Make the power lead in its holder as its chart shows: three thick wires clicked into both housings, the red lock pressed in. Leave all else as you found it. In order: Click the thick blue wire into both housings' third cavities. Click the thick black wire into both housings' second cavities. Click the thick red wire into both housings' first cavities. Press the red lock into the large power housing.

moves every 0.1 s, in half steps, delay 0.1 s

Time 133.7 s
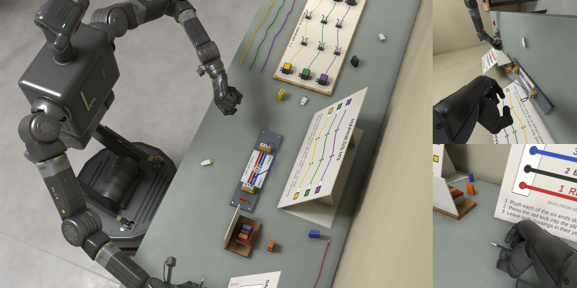C562 R471931349516590541594499465009t518530606i518564608m506544574r490541566l479539560e380882384 L504892498580549466539500592009t517470607i518436608m507456574r490460566l478461560e442869605

Ri500495500
hold
Rt499501500i500495500
Rt499502500i500496500
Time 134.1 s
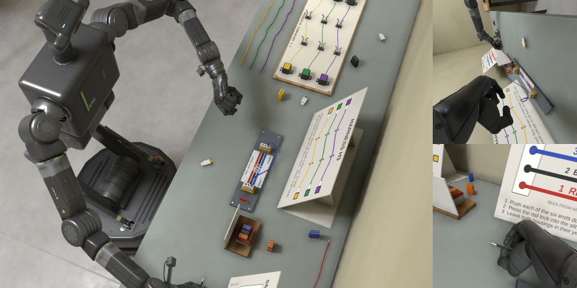C562 R471931348516590541594500465000t518535606i519557608m506544574r490541566l479539560e380882384 L504892498580549466539500592009t517470607i518436608m507456574r490460566l478461560e442869605

Rt499503500i500496500
Ri501496500
Rt500503501i501496500
Rt500499500i500500501
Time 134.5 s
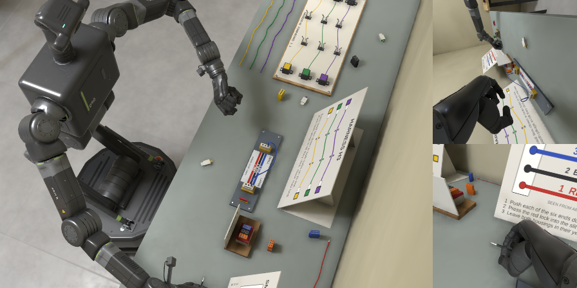C562 R471931348516590541594500465000t518537606i519553608m506544574r490541566l479539560e380882384 L504892498580549466539500592009t517470607i518436608m507456574r490460566l478461560e442869605

Rt501506497i501493496m500500499r500500498l500500499
Rt501514492i502487491m500500497r500500497l500500497
Rt502519489i504483487l501500497
Rm500500497r500500497
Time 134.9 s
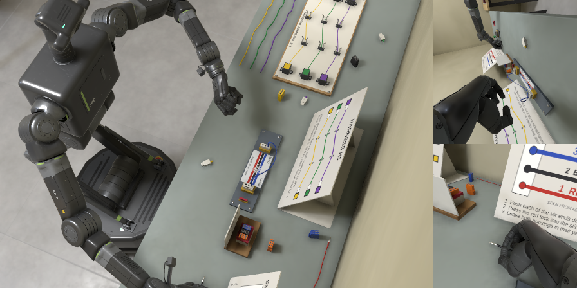C562 R471931348516590541594500465000t518537606i519552608m506544573r490541565l478539558e380882384 L504892498580549467539500592009t517470607i518436608m507456574r490460566l478461560e442869605

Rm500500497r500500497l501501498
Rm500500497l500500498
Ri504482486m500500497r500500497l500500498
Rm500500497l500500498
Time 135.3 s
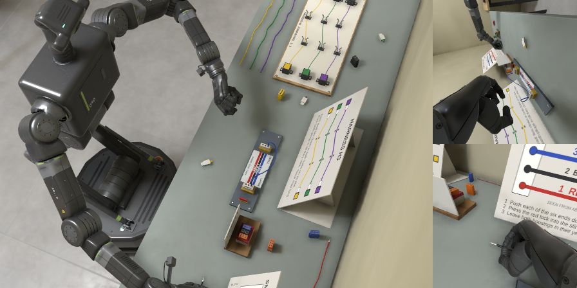C562 R471931348516590541594500465000t518538606i519552608m507544568r490541561l479540555e380882384 L504892498580549466539500592009t517470607i518436608m507456574r490460566l478461560e442869605

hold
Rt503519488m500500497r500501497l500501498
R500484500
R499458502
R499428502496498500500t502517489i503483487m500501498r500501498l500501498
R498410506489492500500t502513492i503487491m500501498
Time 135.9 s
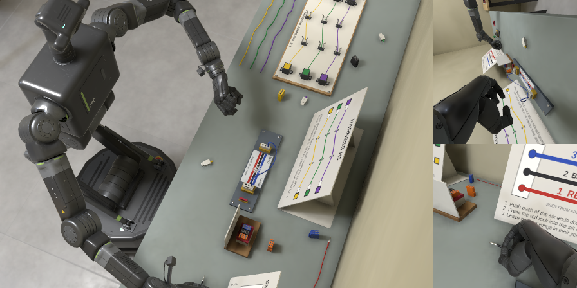C562 R471927349516590541594500465000t518538607i519552609m507544565r490541557l478541552e379881383 L504892498580549467539500592009t517470607i518436608m507456574r490460566l478461560e442869605

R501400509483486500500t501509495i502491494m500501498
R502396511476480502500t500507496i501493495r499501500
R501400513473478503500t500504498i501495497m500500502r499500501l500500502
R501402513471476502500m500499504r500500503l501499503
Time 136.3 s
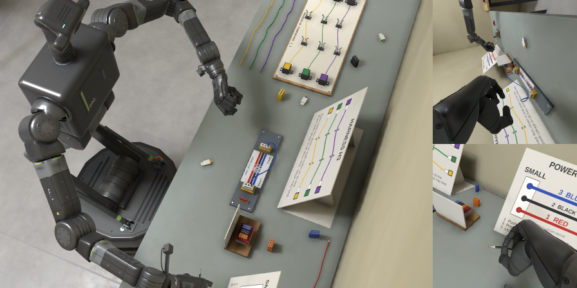C562 R471908350512594531596497474000t518539606i519551608m507545562r490542556l478542551e377877379 L504892498580549467539500592009t517470607i518436608m507456574r490460566l478461560e442869605

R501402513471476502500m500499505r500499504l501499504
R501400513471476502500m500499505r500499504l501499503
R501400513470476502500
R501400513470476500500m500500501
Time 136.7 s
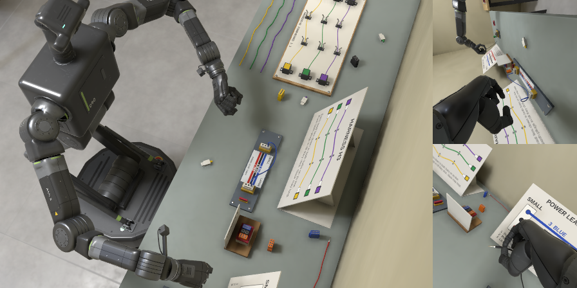C562 R472888351506599512599495491000t518539606i519551608m507544567r490541560l479541554e379869375 L504892498580549467539500592009t517470607i518436608m507456574r490460566l478461560e442869605

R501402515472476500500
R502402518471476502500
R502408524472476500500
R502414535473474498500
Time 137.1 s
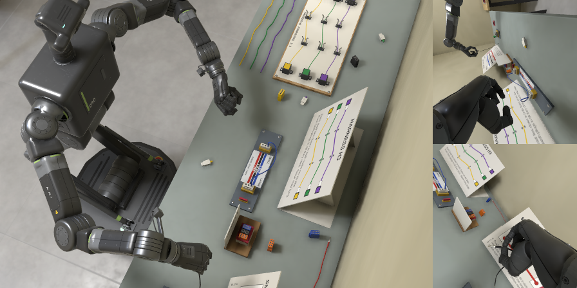C562 R472868353505599491599496510000t518539606i519551608m507544568r490541561l479540555e383860373 L504892498580549467539500592009t517470607i518436608m507456574r490460566l478461560e442869605

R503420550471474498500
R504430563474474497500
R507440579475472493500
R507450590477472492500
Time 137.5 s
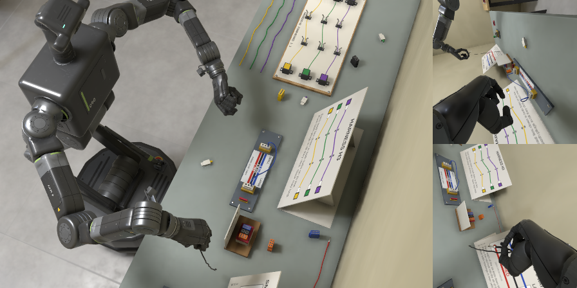C562 R473851362510596472596498529000t518539606i519551608m507544568r490541561l479540555e387853373 L504892498580549467539500592009t517470607i518436608m507456574r490460566l478461560e442869605

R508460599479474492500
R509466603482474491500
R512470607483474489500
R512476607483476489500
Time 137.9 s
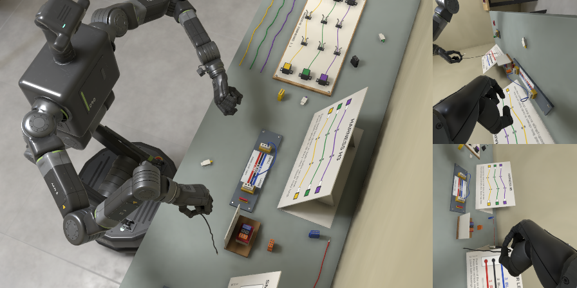C562 R476842382522589461588499547000t518539606i519551608m507544568r490541561l479540555e392852375 L504892498580549467539500592009t517470607i518436608m507456574r490460566l478461560e442869605

R513480609485476490500
R514484607486478491500
R516488606488480491500
R518492607490480492500
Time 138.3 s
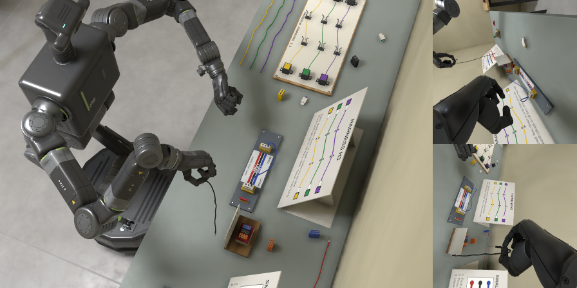C562 R480838404535582455579499561000t518539606i519551608m507544568r490541561l479540555e400851380 L504892498580549467539500592009t517470607i518436608m507456574r490460566l478461560e442869605

R519494605491482490500
R521498606492484488500
R521500606493484491500
R521500606493484491500
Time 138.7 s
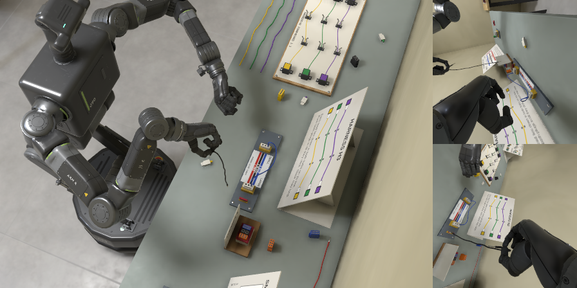C562 R485837427547576454570500571000t518539606i519551608m507544568r490541561l479540555e410850388 L505892498580549467539500592009t517470607i518436608m507456574r490460566l478461560e442869605

R521500604493484491500
R521500604493484489500
R519500599493484491500
R518498590493486491500
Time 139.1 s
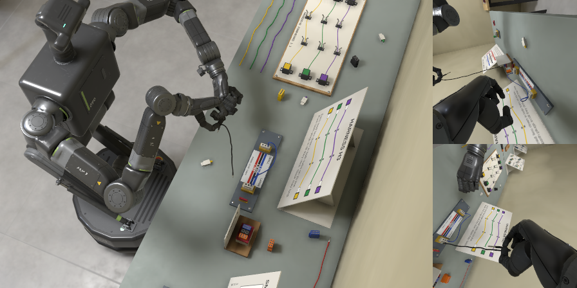C562 R491837449556570456562500579000t518539606i519551608m507544568r490541561l479540555e419849399 L505892498580549467539500592009t517470607i518436608m507456574r490460566l478461560e442869605

R515498574495488492500
R510500555496490494500
R505498534
R500498513
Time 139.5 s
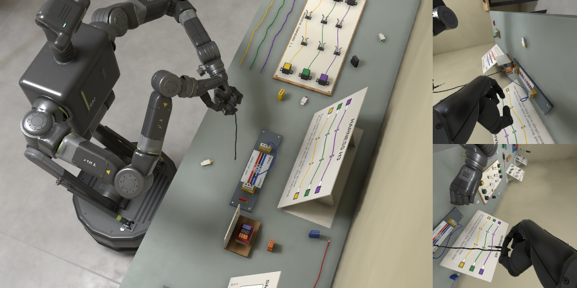C562 R495837466563565458554501584000t518539606i519551608m507544568r490541561l479540555e425848408 L505892498580549466539500592009t517470607i518436608m507456574r490460566l478461560e442869605

R497498501
R496498499501498498500
hold
hold
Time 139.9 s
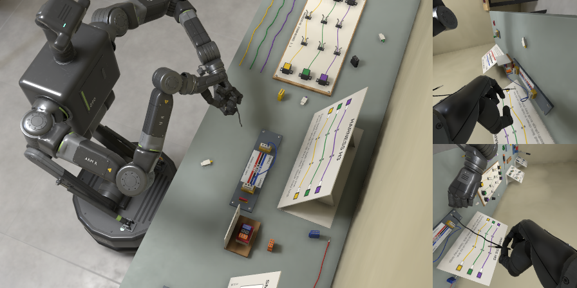C562 R495837468564565459553500584000t518539606i519551608m507544568r490541561l479540555e426848409 L505892498580549466539500592009t517470607i518436608m507456574r490460566l478461560e442869605

hold
hold
hold
hold
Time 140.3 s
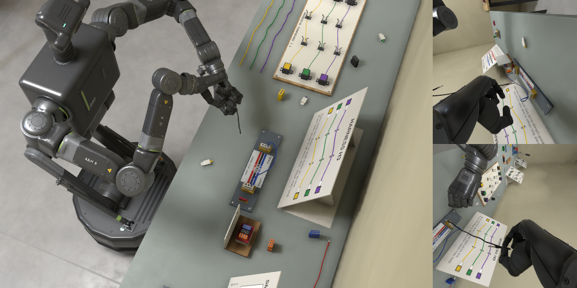C562 R495837468565564459553500585000t518539606i519551608m507544568r490541561l479540555e426848409 L505892498580549466539500592009t517470607i518436608m507456574r490460566l478461560e442869605

hold
hold
hold
hold
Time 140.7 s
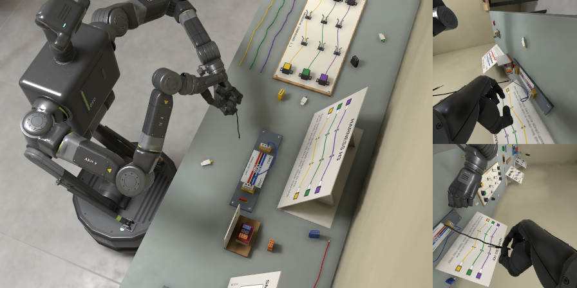C562 R495837468565564459553500585000t518539606i519551608m507544568r490541561l479540555e425848409 L505892498580549466539500592009t517470607i518436608m507456574r490460566l478461560e442869605

hold
hold
hold
hold
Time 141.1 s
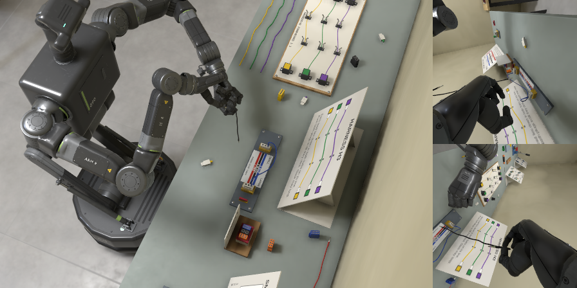C562 R495837468565564459553500585000t518539606i519551608m507544568r490541561l479540555e425848409 L505892498580549466539500592009t517470607i518436608m507456574r490460566l478461560e442869605

hold
hold
hold
hold
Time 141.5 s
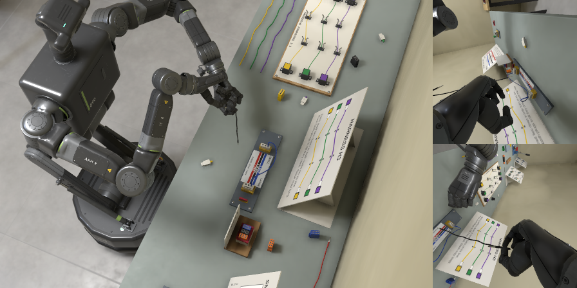C562 R495837468565564459553500585000t517538606i519551608m507544568r490541561l479540555e425848409 L505892498580549466539500592009t517470607i518436608m507456574r490460566l478461560e442869605

hold
hold
hold
hold
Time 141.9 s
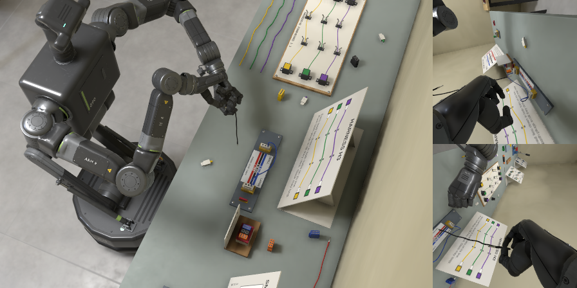C562 R495837468565564459553500585000t517538606i519551608m507544568r490541561l479540555e425848409 L505892498580549466539500592009t517470607i518436608m507456574r490460566l478461560e442869605

hold
hold
hold
hold
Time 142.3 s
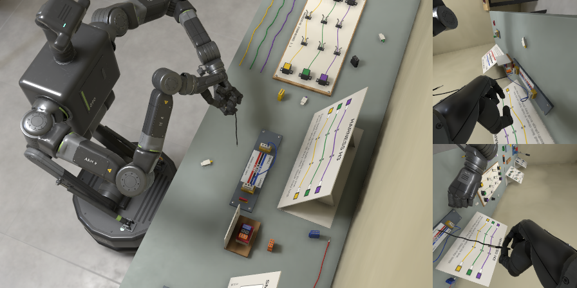C562 R495837468565564459553500585000t517538606i519551608m507544568r490541561l479540555e425848409 L505892498580549466539500592009t517470607i518436608m507456574r490460566l478461560e442869605

hold
hold
hold
L478504485t500502500i500498500
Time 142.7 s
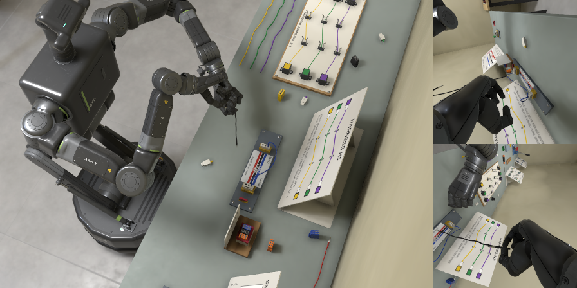C562 R495837468565564459553500585000t517538606i519551608m507544568r490541561l479540555e425848409 L505892498580549466539500592009t517470607i518436608m507456574r490460566l478461560e442869605

L457508471499500497500
L442512461498500495500
L439512458496498492500
L443510451498498493500
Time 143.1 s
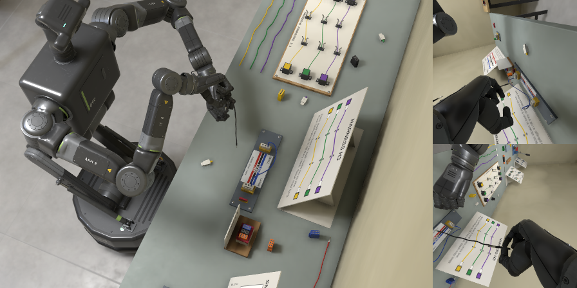C562 R495837468565564459553500585000t517538606i519551608m507544568r490541561l479540555e425848409 L496894492581547466539500592011t517471607i518434608m507456574r490460566l478461560e440875602

L452508444498498495500
L467504439499500497500
L478500439
L487498448
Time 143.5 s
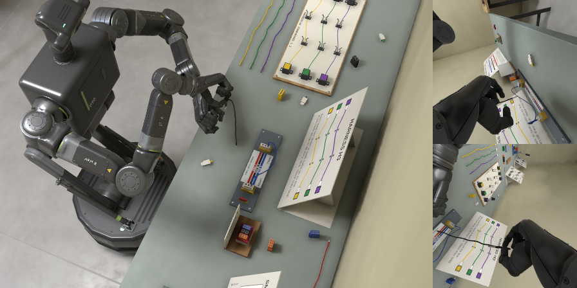C562 R495837468565564459553500585000t517538606i519551608m507544568r490541561l479540555e426848409 L488896481583544466538500593011t517472607i518434608m507456574r490460566l478461560e436889592

L491498460
L495498479
hold
hold
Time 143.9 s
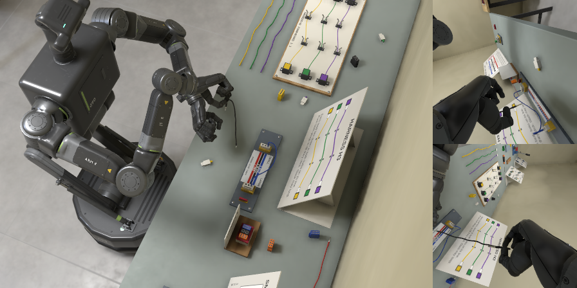C562 R495837468565565459553500585000t517538606i519551608m507544568r490541561l479540555e426848409 L487896474583544466538500593011t517472607i518434608m507456574r490460566l478461560e438894584

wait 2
L496498499
L497498497
L497498497
hold
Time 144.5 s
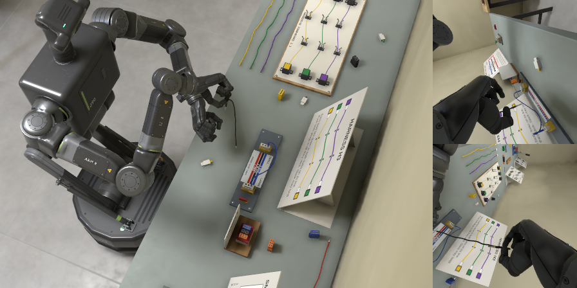C562 R495837468565564459553500585000t517538606i519551608m507544568r490541561l479540555e426848409 L486896474583544466538500593011t517472607i518434608m507456574r490460566l478461560e438894584

hold
L516500487
L533502474
L544502467e523502466
L543502469501502498500
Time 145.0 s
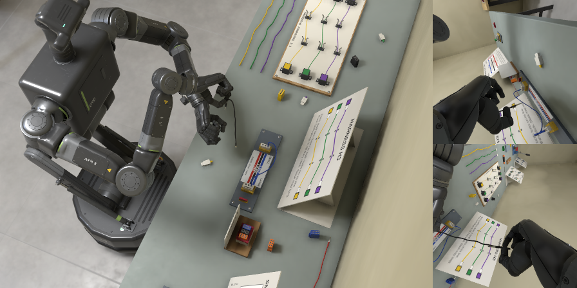C562 R495837468565564459553500585000t517538606i519551608m507544568r490541561l479540555e426848409 L490896471583544466538500593011t517472607i518434608m507456574r490460566l478461560e440894581

L541500475
L535498481
L531498486
L526498488
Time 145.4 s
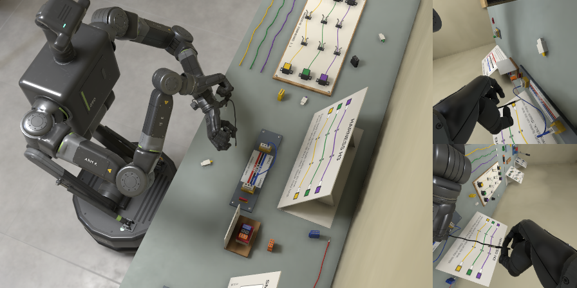C562 R495837468565564459553500585000t517538606i519551608m507544568r490541561l479540555e426848409 L500897466583544465539500592011t517472607i518434608m507456574r490460566l478461560e445893575

L514496490
L504496495
hold
hold
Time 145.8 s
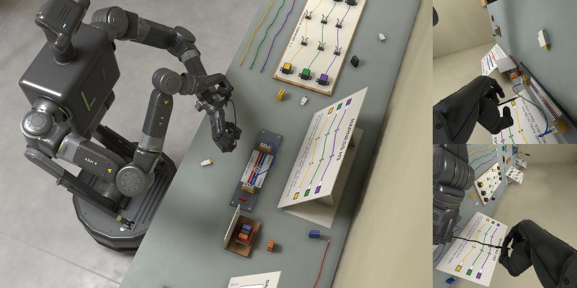C562 R495837468565564459553500585000t517538606i519551608m507544568r490541561l479540555e426848409 L503897464583544465539500592012t517472607i518434608m507456574r490460566l478461560e448891573

hold
hold
Lt500498500i500502500
Lt500495500i500505500
Li500505500
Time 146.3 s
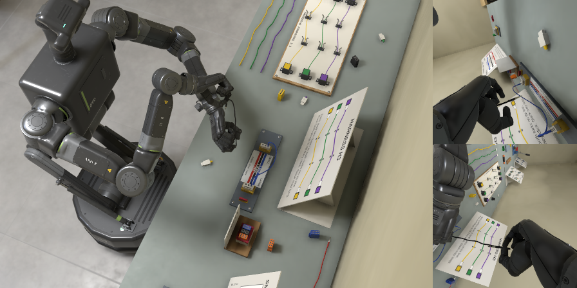C562 R495837468565564459553500585000t517538606i519551608m507544568r490541561l479540555e426848409 L503897464583544465539500592010t517471607i518435608m507456574r490460566l478461560e448891573

Li501506500
Li501506500
Lt500499500i501506500
Lt500498500i500506500
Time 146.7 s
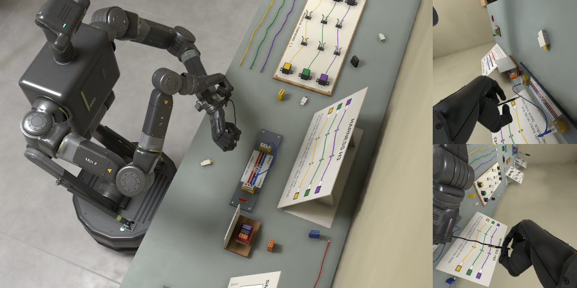C562 R495837468565564459553500585000t517538606i519551608m507544568r490541561l479540555e426848409 L503897464583544465539500592002t517466607i519442608m507456574r490460566l478461560e448891573

Lt500497499i500506499
Lt500497499
Lt500497500i501505499
Lt500497500i501505498
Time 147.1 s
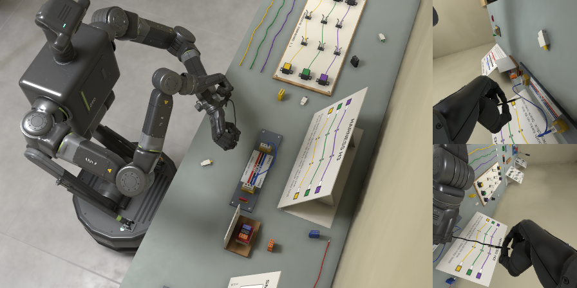C562 R495837468565564459553500585000t517538606i519551608m507544568r490541561l479540555e426848409 L503897464583544465539500592000t517464606i519448608m507456574r490460566l478461560e448891573

Lt500496500
Lt500495499
Lt500498499
Lt501491494i502510493m500500498r500500498l501500498
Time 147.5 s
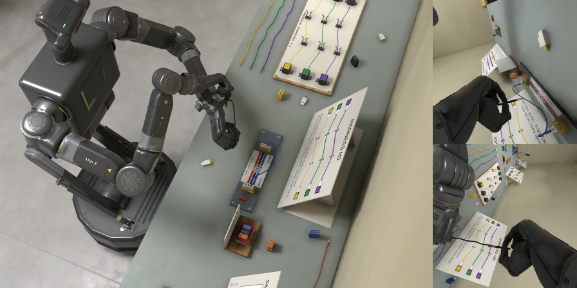C562 R495837468565564459553500585000t517538606i519551608m507544568r490541561l479540555e426848409 L503897464583544465539500592000t518462607i519449608m507456574r490460566l478461560e448891573

Lt502484490i504515489m500500497r500500497
Lt502482488i504517486m500500497l501500497
Lt502482489m500500497r500500497
Li504516488m500500497r500500497l501500497
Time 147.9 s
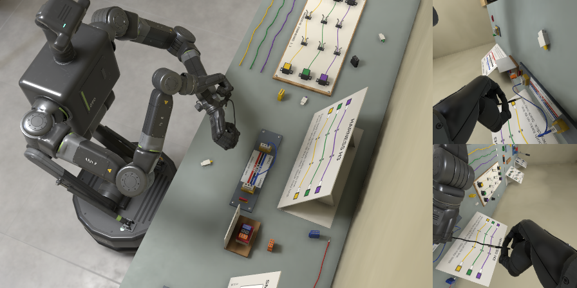C562 R495837468565564459553500585000t517538606i519551608m507544568r490541561l479540555e426848409 L503897464583544465539500592000t518461606i520451607m507456571r490460563l479461557e448891573

Lm500500497r500500497
Lm500500497r500500497l500500498
Lm500500497r500500497l500500498
R497500497 Li504516487m500500497l500500498
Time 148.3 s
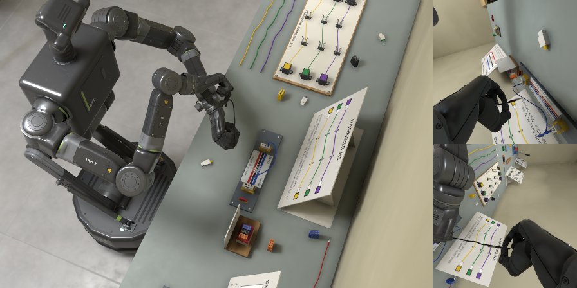C562 R495837468565564459553500585000t517538607i519551608m507544568r490541561l479540555e426848409 L503897464583544465539500592000t518461606i520451607m507456567r490460560l479461554e448891573

R510516485499500497500 L503498503m500500497r500499498l500499498
R526536469498498493500 L511500506
R541556453499496491500 L514500507498498499500m500499498l500499499
R546568445499494487500 L516500508r499499499l500499499
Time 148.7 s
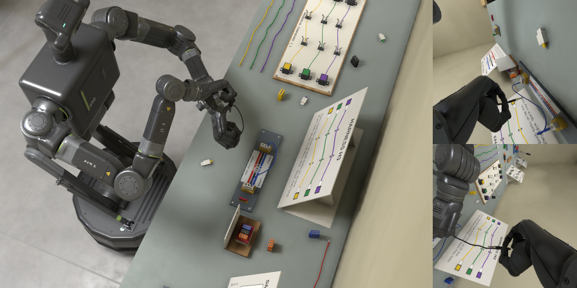C562 R499842464567562459552499585000t517538606i519551608m507544568r490541561l479540555e424851407 L505897465583544466538500592000t518461606i520451607m507456564r490459558l479460552e448891574

R550574440499492487500 L519498511
R552576440499492487500r500500499 L525500513499500502500r500499499l500499499
R549576443499492487500t501506497i501494496m500500499l500500499 L532500516r500499499
R542584443497494484500r500501498 L540502523497500501500
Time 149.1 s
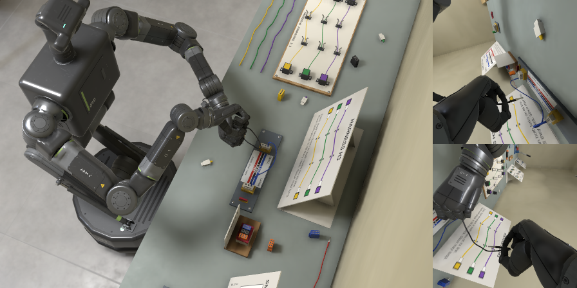C562 R511858452574556462548496588000t517538606i519551608m507544568r490541561l479540555e416862400 L510898468583544466538501593000t518461606i520451607m507455563r490458557l478458551e449889575

R528590448497494484500t501507496i502493495m500500498l500500499 L544502525r500498499
R512598455499492485500r500501498l500501499 L544502525497500501500
R494602464499492487500m500501498l500501498 L540504519
R483602470499494487500t499505497i498495496 L533508514498500499500
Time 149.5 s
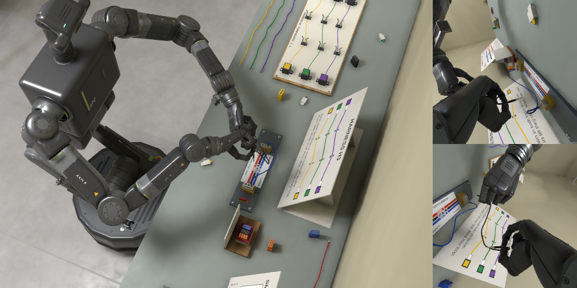C562 R516877442581547466543492590000t519539606i522550608m507544566r490542559l478541554e406873396 L519899473583544465538503593000t518461606i520451607m507455563r490457556l478458551e453883579

R477596476499494487500t499506497 L524514505
R477590481498494489500t499507497i499494496 L519516501
R483574487498496493500 L514520497
R491558490500498496500r500500499 L513520494
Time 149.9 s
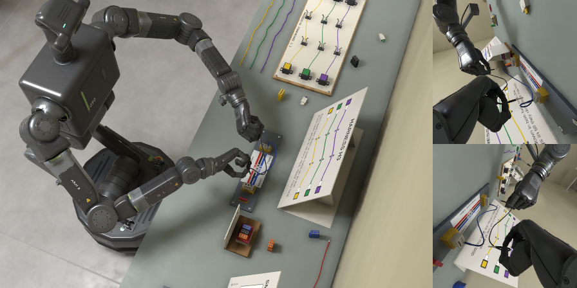C562 R512897437586540468538491592000t518539606i520551608m507545565r490542558l478541552e395883394 L525902474583544464538504593000t518461606i520451607m507455563r490457556l478458551e455880579

R495544496t500504497i500494496 L511520493
R496538499t500505497r499500500l501500501 L510514495
R497522501i500493496r500500501
Rt501507496i501493495 L500500500
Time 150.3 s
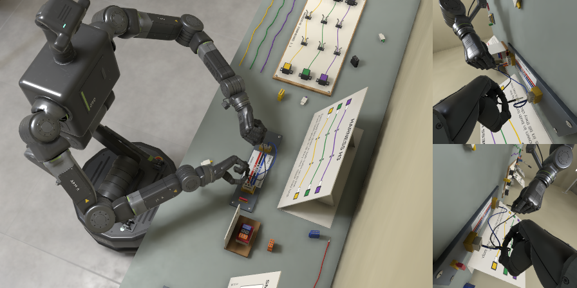C562 R512907436587538469538490592000t518539606i520551608m507545565r490542558l478541553e391887396 L527906473583544465538503592000t518461606i520451607m507455563r490457556l478458551e456880577

Ri501492495r500500499l500500499
Rt500505498i500495497r500500499
Rt500504498m500499501r500500501l500499501 L498498499
Rt500505497
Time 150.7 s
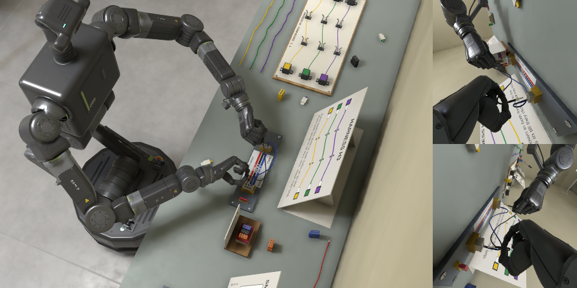C562 R512907437587538469538490592000t518539607i520551608m507545565r490542558l478541552e391888396 L527906473583544464538504592000t518461606i520451607m507455563r490457556l478458551e456880577

Ri500494496
Rt500506497
R499496497t501507496i501493495r500500499l501501499
Rt501508496i502492495m500501499
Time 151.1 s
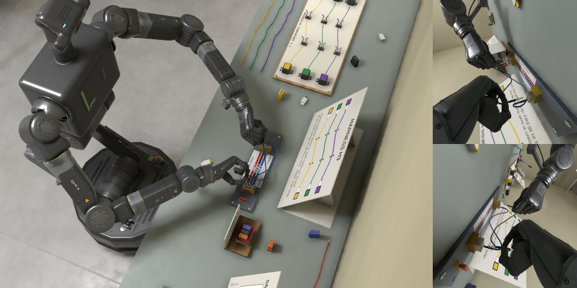C562 R512907436587539469538490592000t517539607i519551608m507544566r490542559l478540554e391888396 L528906473583544465538504593000t518461606i520451607m507455563r490457556l478458551e456880577

R498498499m500501498r500500498l500501498
Rt501509495i502491494
Rm500500498r500501498
Rl500500499
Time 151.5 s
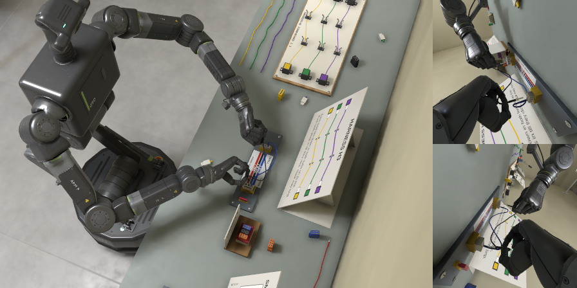C562 R512907436587539469538490592000t517539607i519551608m507545564r490542557l478541552e391888396 L528906473583544465538504592000t518461606i520451607m507455563r490457556l478458551e456880577

hold
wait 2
R499498497510500508500 L501500498499500502500
R502498494519500518500 L505502498497500503500
R503498492522500521500t501510494i502490493 L508502496497500503500
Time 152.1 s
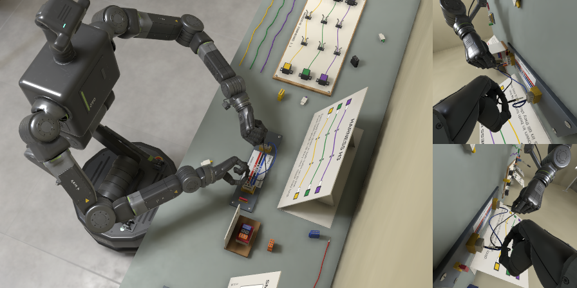C562 R512907436585543471538487592000t517539607i519551608m507545563r490543556l478541551e392887395 L528907473582544464538504593000t518461606i520451607m507455563r490457556l478458551e457880577

R503500492522500521500t501509495i502491494 L507502498
R502502494519500518500m500501499 L507502498499500502500
R500502496514500514500 L503502499
R498504499508500507500 L501504498499500502500
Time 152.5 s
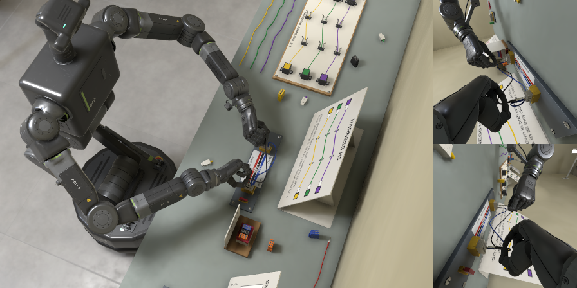C562 R513909435578558478540480589000t517539607i519551608m507545563r490543556l478541551e396878391 L530908472581545464538506592000t518461606i520451607m507455563r490457556l478458551e458878576

R498506499503500503500 L498508499
R498510499 L498508499
R498508499 L496508499
R497510501 L498510499
